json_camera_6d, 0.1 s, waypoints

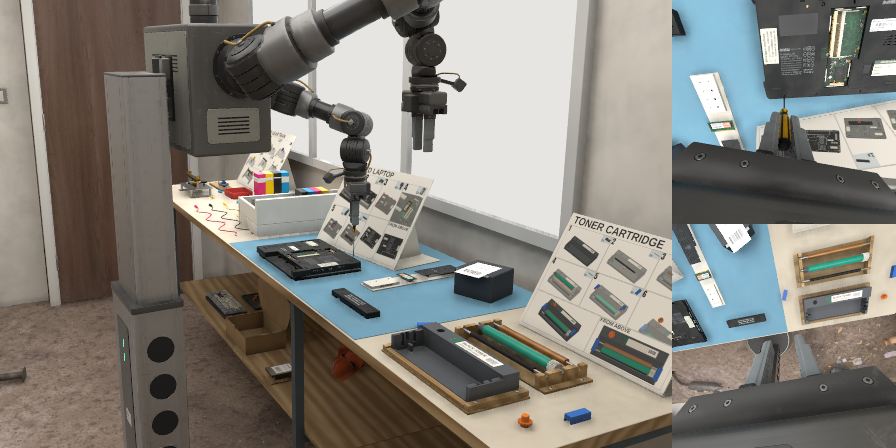R 194 -176 1616, 0 97 24, 48 21 -85, 30. L 55 -12 2155, 0 97 24, -17 -24 96, 14. Base. Camera 1457, 0 -97 -24
{"right": {"position": [0.194, -0.176, 1.616], "rotation": [0.879, -0.114, 0.464, 0.478, 0.210, -0.853], "gripper": 0.030}, "left": {"position": [0.055, -0.012, 2.155], "rotation": [-0.986, 0.038, -0.165, -0.169, -0.241, 0.956], "gripper": 0.014}, "base": [0.000, 0.000, 0.000]}

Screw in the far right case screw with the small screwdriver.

{"right": {"position": [0.195, -0.175, 1.616], "rotation": [0.882, -0.105, 0.460, 0.471, 0.209, -0.857], "gripper": 0.030}, "left": {"position": [0.055, -0.010, 2.156], "rotation": [-0.987, 0.038, -0.157, -0.161, -0.240, 0.957], "gripper": 0.000}, "base": [0.000, 0.000, -0.001]}
